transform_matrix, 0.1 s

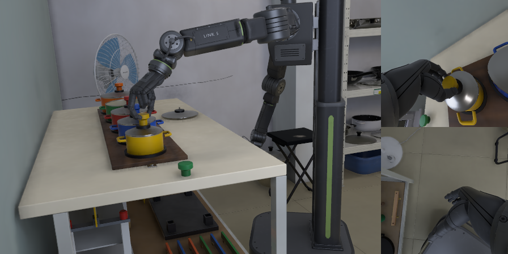R 276 -276 442, 27 72 -64, 10 -68 -73, 81, tips 13 -10 103, 18 89 104, 3 90 105, -11 90 102, -24 88 86. L 433 711 970, 1 0 -100, -65 -76 0, 26, tips 23 -20 104, 20 -61 105, 4 -56 104, -9 -36 47, -18 -35 43. Base. Camera 54 1670 1177, 25 -94 -24, -97 -24 -6
right matrix: 0.959 0.097 0.268 0.276 -0.134 -0.676 0.724 -0.276 0.252 -0.730 -0.635 0.442; gripper: 0.081; thumb: 0.013 -0.010 0.103; index: 0.018 0.089 0.104; middle: 0.003 0.090 0.105; ring: -0.011 0.090 0.102; little: -0.024 0.088 0.086
left matrix: 0.757 -0.653 0.005 0.433 -0.653 -0.757 -0.003 0.711 0.006 -0.001 -1.000 0.970; gripper: 0.026; thumb: 0.023 -0.020 0.104; index: 0.020 -0.061 0.105; middle: 0.004 -0.056 0.104; ring: -0.009 -0.036 0.047; little: -0.018 -0.035 0.043
base: 0.000 0.000 0.000

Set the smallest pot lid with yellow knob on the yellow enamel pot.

right matrix: 0.958 0.097 0.268 0.276 -0.134 -0.676 0.725 -0.276 0.252 -0.731 -0.635 0.442
left matrix: 0.768 -0.640 0.004 0.433 -0.640 -0.768 -0.004 0.711 0.006 0.000 -1.000 0.969; gripper: 0.012; thumb: 0.022 -0.032 0.101; index: 0.019 -0.054 0.105; middle: 0.004 -0.050 0.102
